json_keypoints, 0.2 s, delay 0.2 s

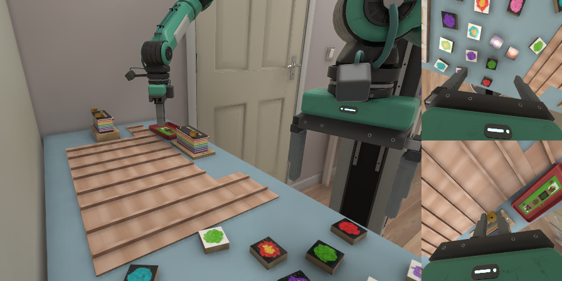R 377 -513 87, 0 0 -100, -69 -73 0, 23. L 496 66 138, 0 0 -100, 0 -100 0, 110. Base. Camera 816 143 304, -67 -66 -34, -70 71 0
{"right": {"points": [376.8, -513.1, 207.1, 391.7, -497.7, 87.1, 362.6, -528.7, 87.1]}, "left": {"points": [496.7, 66.0, 257.5, 496.4, 1.2, 137.4, 496.4, 131.2, 137.6]}, "base": [0.0, 0.0, 0.000]}

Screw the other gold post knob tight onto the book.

{"right": {"points": [323.7, -488.0, 210.1, 325.3, -468.9, 90.0, 322.6, -508.8, 90.3]}, "left": {"points": [496.4, 66.3, 257.7, 496.2, 1.4, 137.6, 496.2, 131.4, 137.7]}, "base": [0.1, 0.1, 0.000]}
